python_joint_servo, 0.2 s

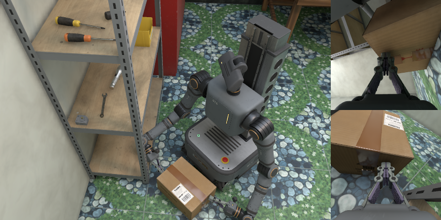R joints 7 14 66 77 -85 59, 446 -122 114, 4 88 -46, 97 7 23, 0. L joints -10 22 50 129 -93 -65, 330 206 122, 40 -91 12, 34 3 -94, 0. Torso joints 99. Camera 941 590 1812, -38 -50 -78, -78 63 -2
right.servo_j([0.130, 0.237, 1.147, 1.337, -1.487, 1.037])
right.gripper.move(0.000)
left.servo_j([-0.177, 0.384, 0.880, 2.254, -1.615, -1.131])
left.gripper.move(0.000)
torso.move(0.099)

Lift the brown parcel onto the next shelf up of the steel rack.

right.servo_j([0.129, 0.215, 1.144, 1.325, -1.488, 1.031])
right.gripper.move(0.001)
left.servo_j([-0.180, 0.366, 0.901, 2.245, -1.593, -1.125])
